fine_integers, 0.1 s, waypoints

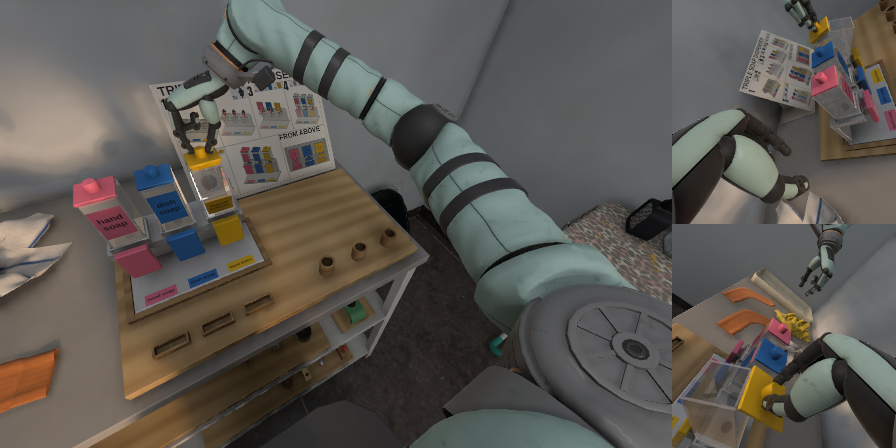R 570 -61 1115, -9 16 -98, 18 97 14, 7, tips 12 24 105, 13 50 106, 5 38 52. L 579 262 1148, 1 1 -100, -59 81 0, 17, tips 13 -19 104, 13 -59 106, 6 -37 62. Base. Head -31 41. Camera 131 -43 1368, 55 -39 -74, -51 -86 7
57033,-6087,111457,-2642,-30193,-2351,697,1242,2443,10465,1302,4998,10587,516,3802,5231,57870,26154,114760,-9702,29743,37,1654,1288,-1885,10425,1302,-5933,10552,561,-3666,6200,0,0,0,-5410,7236

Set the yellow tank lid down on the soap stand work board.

57063,-5941,110567,-2670,-30156,-2233,0,1379,3497,10172,1488,3966,10231,512,3747,5287,57872,26225,114727,-9709,29754,95,1542,1270,-1900,10425,1301,-5926,10549,560,-3620,6153,2,0,0,-5450,7195
